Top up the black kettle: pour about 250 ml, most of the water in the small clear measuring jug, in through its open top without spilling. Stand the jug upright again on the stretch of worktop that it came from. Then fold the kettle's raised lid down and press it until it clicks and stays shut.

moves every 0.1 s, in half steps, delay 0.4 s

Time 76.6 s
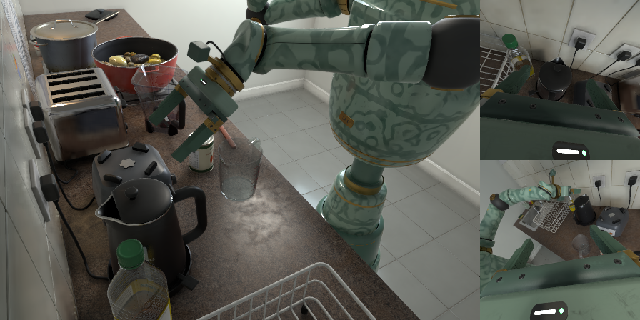C538 R514540475484543411408527529110e519581555 L469589372432564463452500588110e567538356

hold
hold
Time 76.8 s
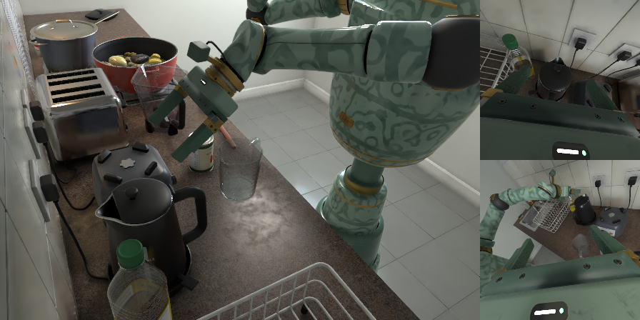C538 R514540475484543411408527529110e519581555 L469589372432564463452500588110e567538356

hold
hold
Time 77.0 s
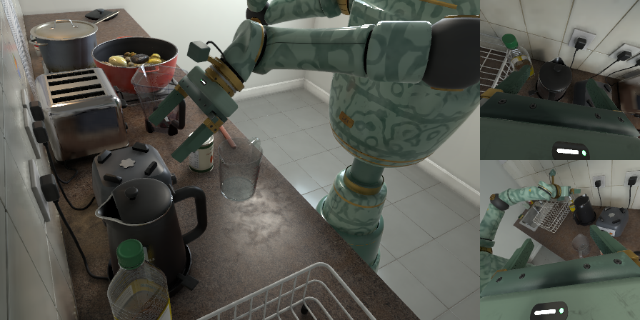C538 R514540475484543411408527529110e519581555 L469589372432564463452500588110e567538356

done
